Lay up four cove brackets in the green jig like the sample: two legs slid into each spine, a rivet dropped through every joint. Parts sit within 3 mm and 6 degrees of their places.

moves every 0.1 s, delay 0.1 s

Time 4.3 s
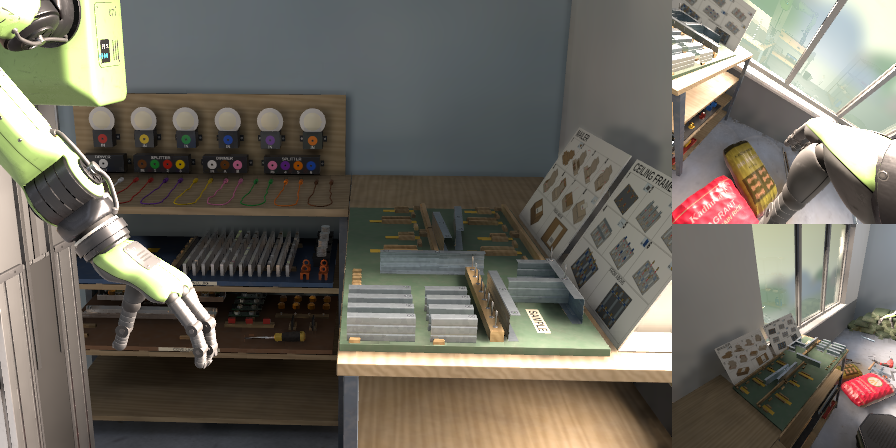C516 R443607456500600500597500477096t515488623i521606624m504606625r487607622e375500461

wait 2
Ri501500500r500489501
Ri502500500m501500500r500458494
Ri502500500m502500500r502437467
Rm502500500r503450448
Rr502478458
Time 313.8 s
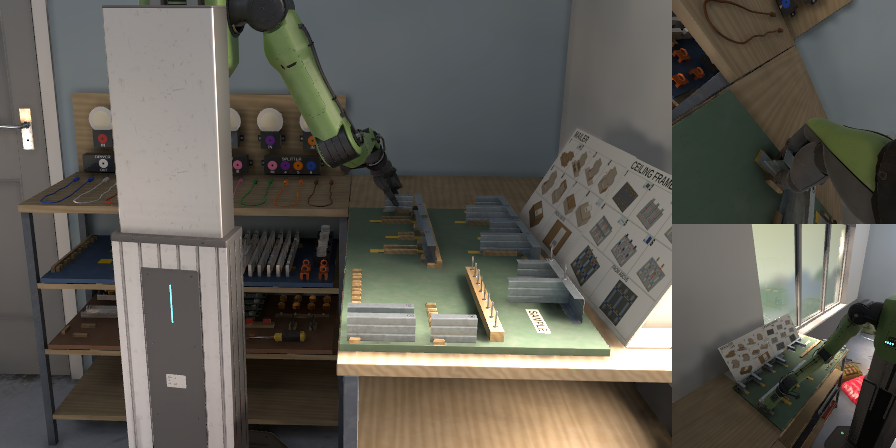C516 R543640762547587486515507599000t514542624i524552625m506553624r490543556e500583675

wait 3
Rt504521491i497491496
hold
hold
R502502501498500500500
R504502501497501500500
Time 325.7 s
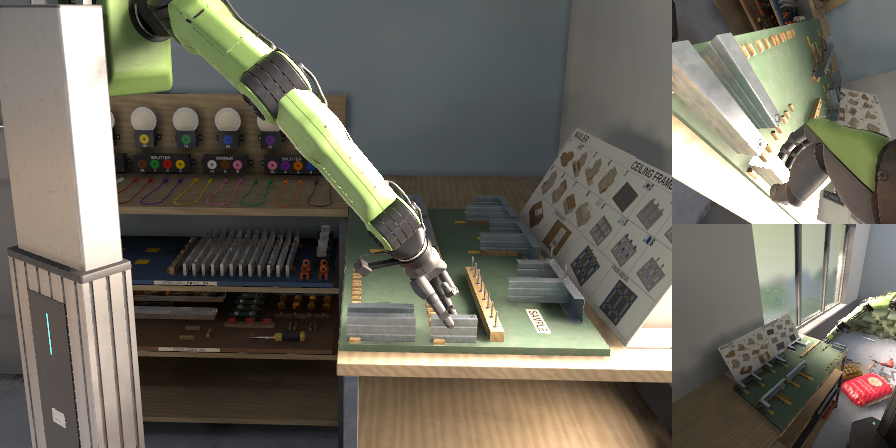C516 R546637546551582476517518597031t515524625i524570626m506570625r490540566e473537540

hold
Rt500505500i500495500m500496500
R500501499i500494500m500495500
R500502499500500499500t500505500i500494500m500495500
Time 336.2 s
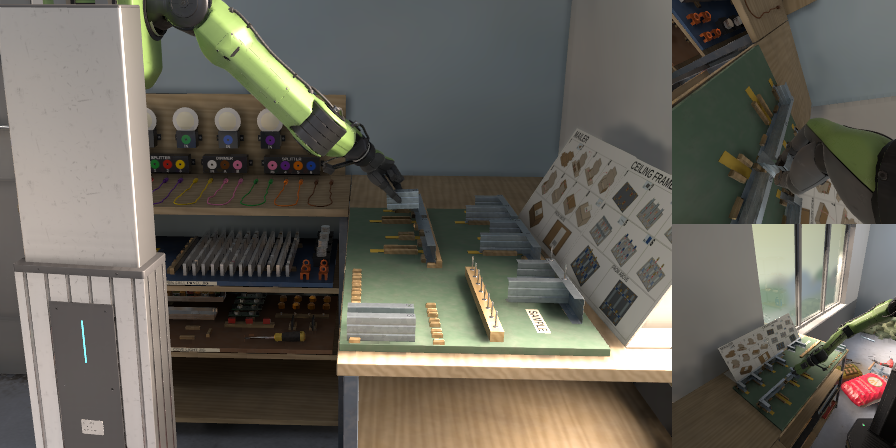C516 R538621698560577477531504595000t515540624i523551626m506552625r490543556e489564615

R501522499496498501500
R500524499496498502500
R499525499497498502500
R500524500499498502500t504522490m499494497
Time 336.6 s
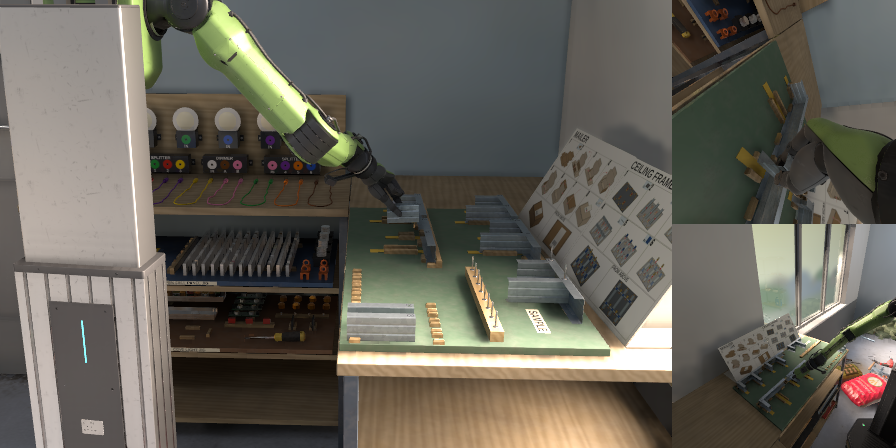C516 R539631697559576474528511595000t515540624i523551626m506552625r490543556e485569618

R500519500499499502500
R500513501
R500510501500500501500
R500508500
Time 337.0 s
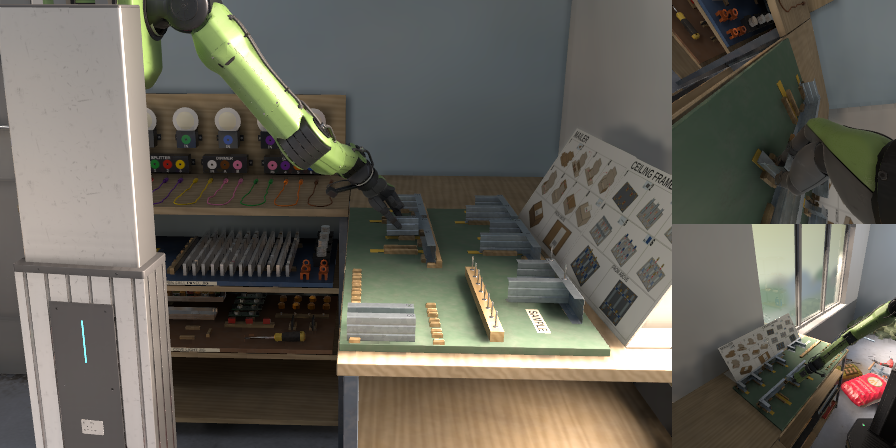C516 R539638697557578474526513596000t514540624i523551626m505552625r490543556e482572621

R500505499
R499502499500500500500
hold
R500501499
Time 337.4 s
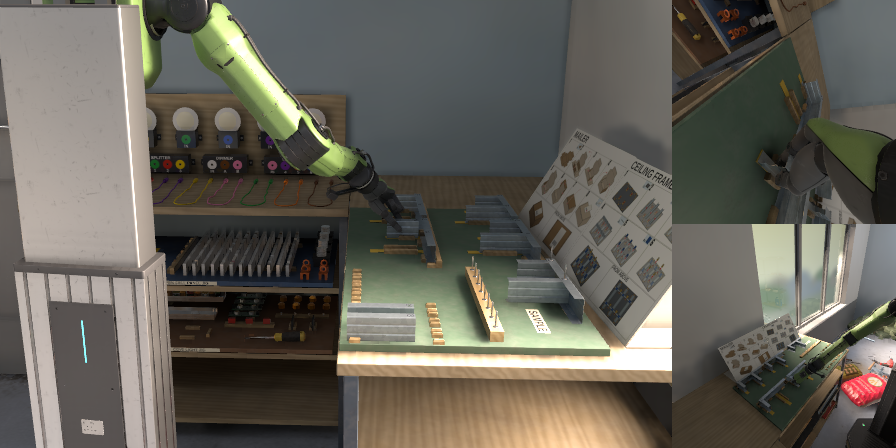C516 R539640697557578474526513596000t514540624i523551626m505552625r490543556e481573622

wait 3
R503501499499500500500
R506501499499500499500
R508501499
R509501499
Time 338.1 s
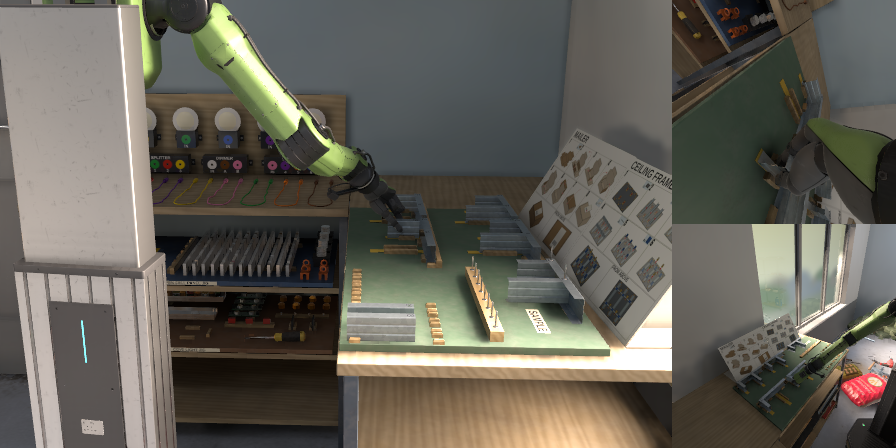C516 R540640697558577474526513596000t514540624i523551626m505552625r490543556e481573623

R509501499500501499500
R509501499
R509501499
R509501499500500499500
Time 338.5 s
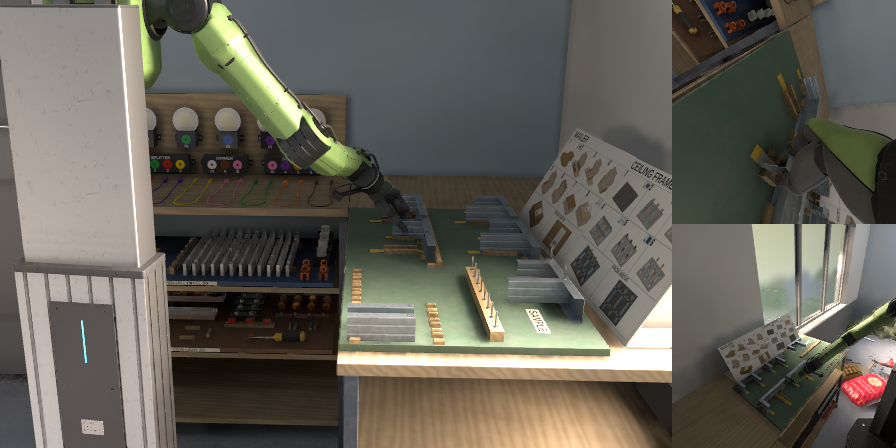C516 R543640697558577473527513595000t514540624i523550626m505552625r490543556e482572624

hold
hold
R502501499
hold
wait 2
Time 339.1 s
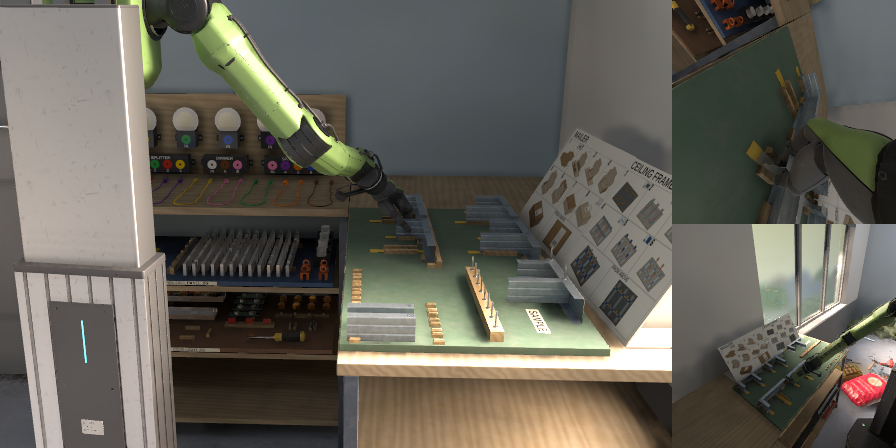C516 R545640697559577474527512596000t514540624i523550626m505552625r490543556e482572625

hold
Rt503511496i499494498m500497499
R501500499t500499500i500499500m500499500
Rt500499500i500502500m500502500
Rt500498500i500506501m500503500
R500500500t500498500i500507501m500505500
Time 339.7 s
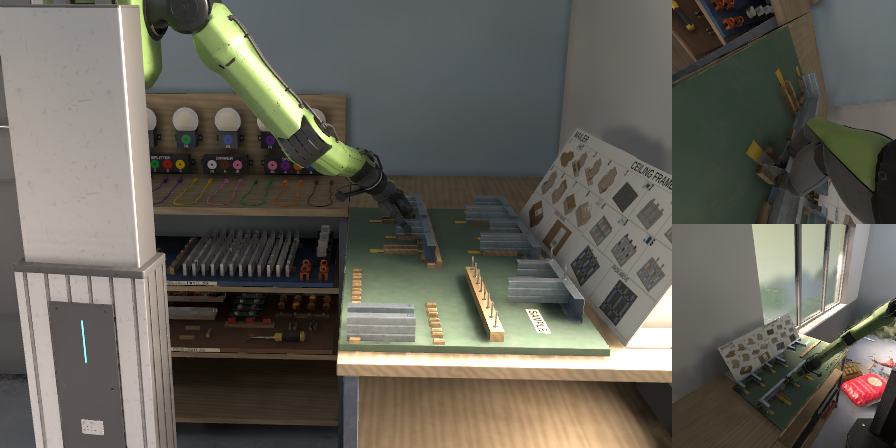C516 R545640697559577474527512596000t513537624i523551626m505553625r490543556e483572625

R500499501t501493499i501513499m500508500r500499502
R500499502t501485500i501521499m500515501r500498506
R500499503t501488500i500517499r500497507
R500500503i500509499m501508500r500498506
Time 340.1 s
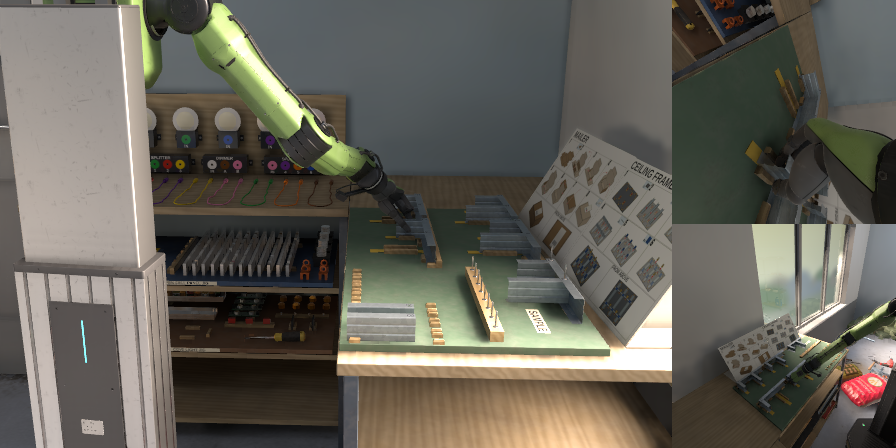C516 R545640697559576473527512595023t514527624i523565625m506566625r490541560e483572625

R500500503i501506500r500499504
R500500503i501504500r500500503
R500499503i501504501m500501500
R500498503i501501500
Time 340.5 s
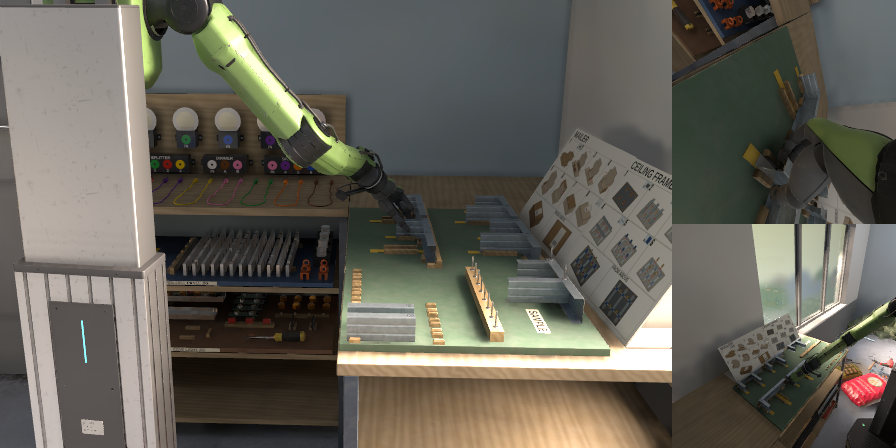C516 R545640699559576473527512595034t515522624i523572625m506570625r490540565e482572626

R500497502i500499500
R499494501i500498500
R499489500500501499500
R500484500500501498500
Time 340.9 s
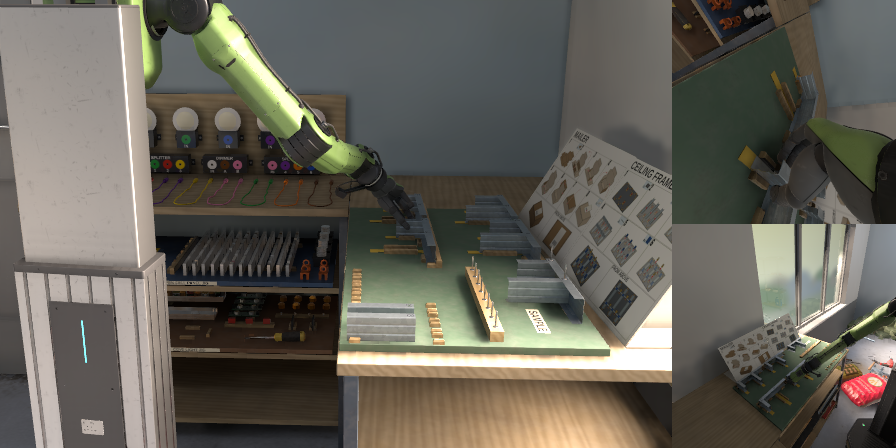C516 R545638699559576473527512595034t515522624i524571625m506571625r490540566e483572626

R501481498500499497500
R506479486499496494500
R511479474497492492500
R510482469497488492500
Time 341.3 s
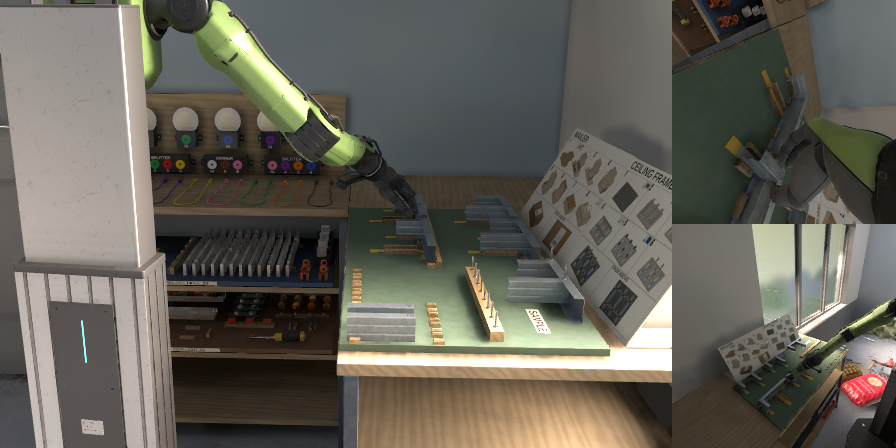C516 R547629696565572475525512596034t515522624i524571625m506571625r490540566e486568621

R506487469496485494500
R499491474495484496500
R492494479494484499500
R485498483494484501500
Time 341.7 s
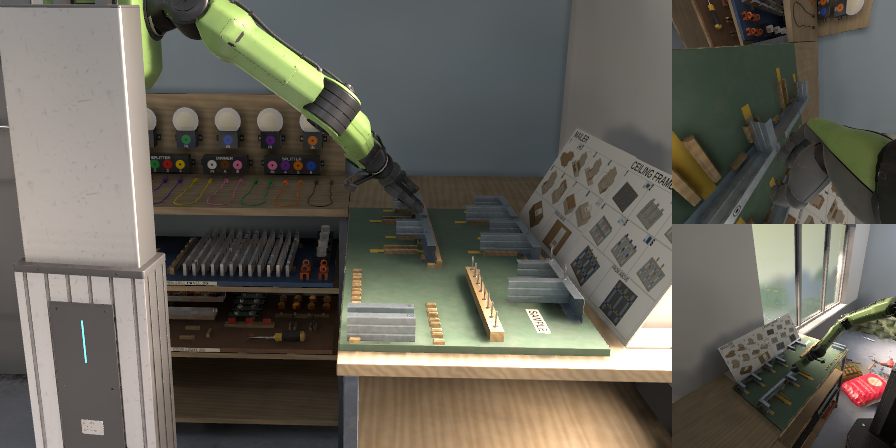C516 R549623684574565486503517598034t515522624i524571625m506571625r490540566e496553606

R481500484493484502500
R478502484493484504500
R475504484493485505500
R472505484492486507500
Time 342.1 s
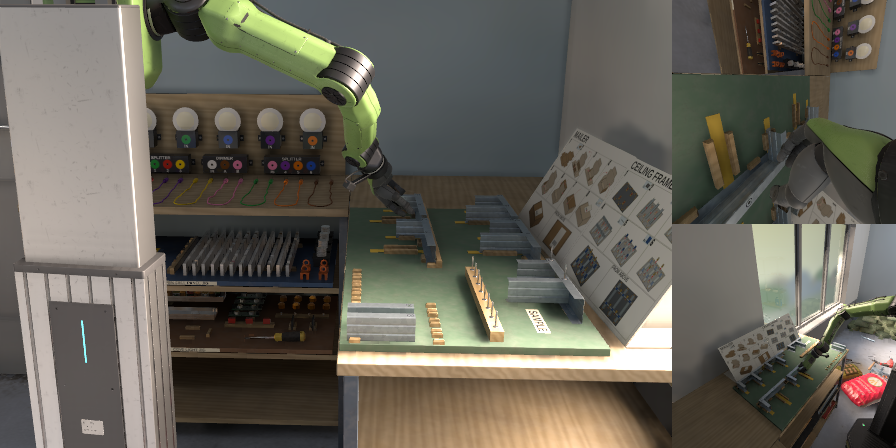C516 R540624678574568498479526594034t515522624i524571625m506571625r490540566e502538601

R470506484492487508500
R469507483492488508500
R469508483492489508500
R474506485493491507500
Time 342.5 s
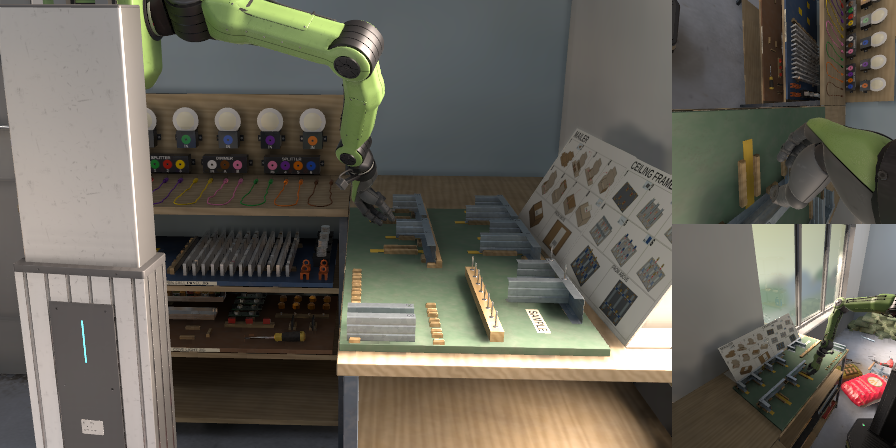C516 R526627671566575503458533584034t515522624i524571625m506571625r490540566e507526604

R482504489495494505500
R490502494497497503500
hold
hold
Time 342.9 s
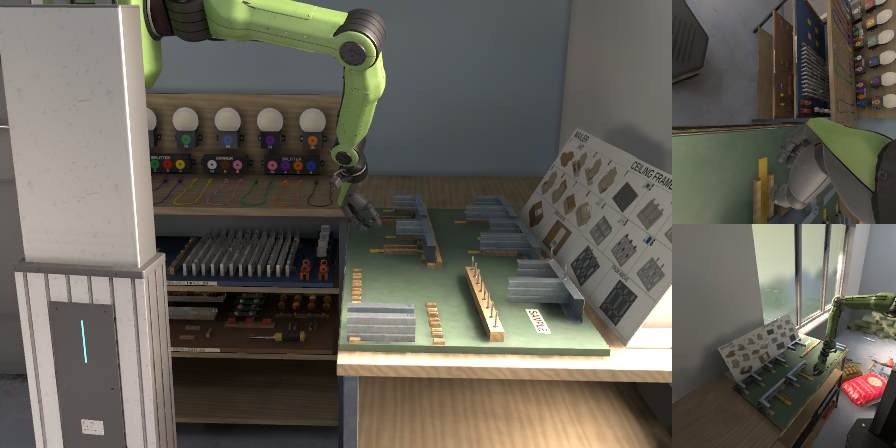C516 R519629667560580503449535579034t515522624i524571625m506571625r490540566e509521607

hold
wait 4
B500500498
B500500490
B500500478
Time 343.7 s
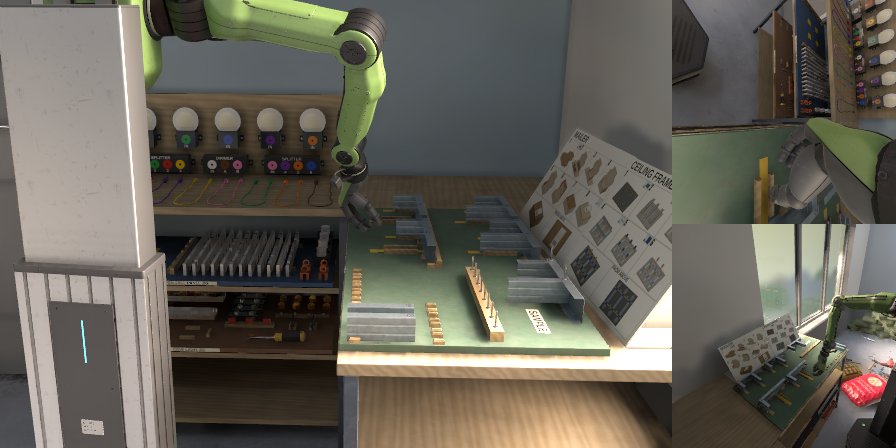C516 R520629667560580503450535579034t515522624i524571625m506571625r490540566e509520607

B500500465
R501500499 B500500455
B500500445
R500500499 B500500437
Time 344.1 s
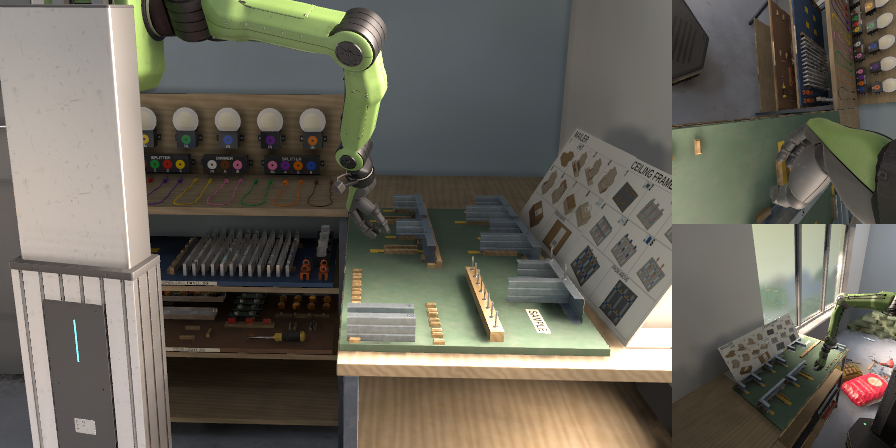C516 R525629651560580496459535584034t515522624i524571625m506571625r490540566e508520596

B500500431
B500500427
R500500499 B500500423
B500500422
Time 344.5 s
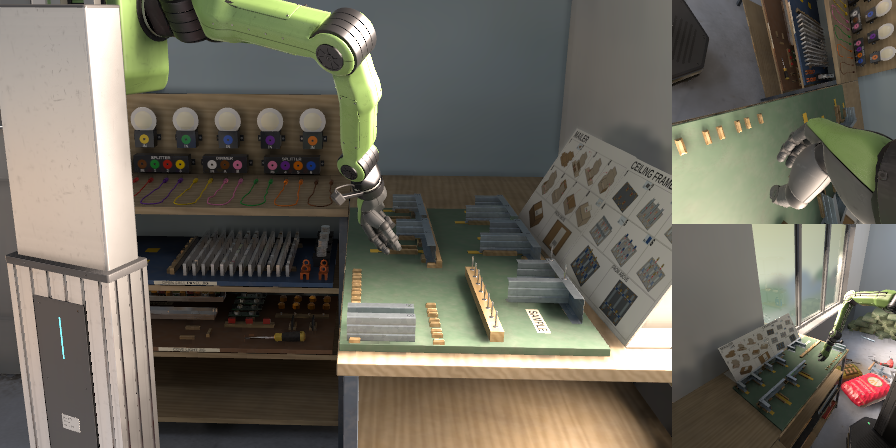C516 R528629625558580485475535590034t515522624i524571625m506571625r490540566e500520571

B500500422
B500500425
B500500428
B500500434
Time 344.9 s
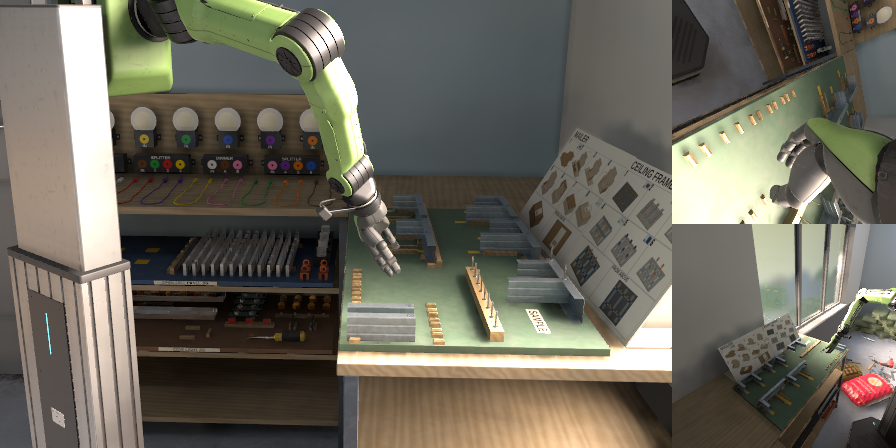C516 R525629587553580471499535594034t515522624i524571625m506571625r490540566e486521545

B500500442
B500500451
R500499502 B500500461
B500500472
